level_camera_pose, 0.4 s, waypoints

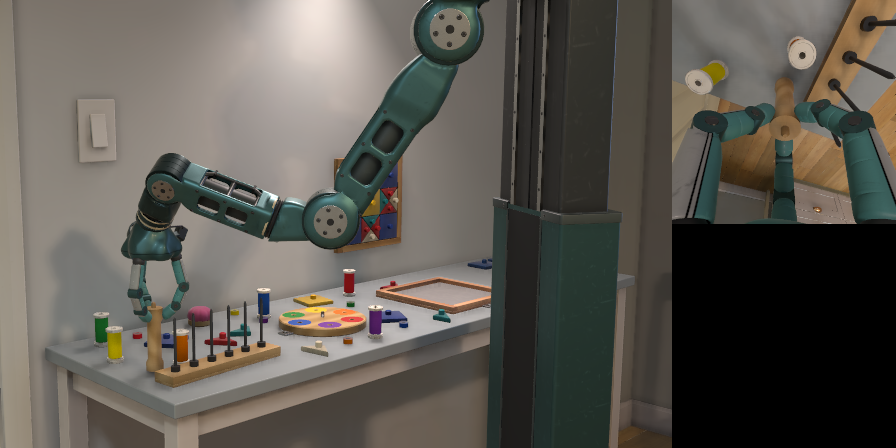R -307 373 1496, 0 100 0, 62 0 -79, 23, tips 0 -19 152, 18 10 152, -17 10 152. Base. Camera 481, 0 15 99, 100 -1 0
R423593624500600500562500421023t500500500i500500500m500500500 B500500500

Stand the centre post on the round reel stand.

R426579627500600500556500417008t500515493i481489489m519489489
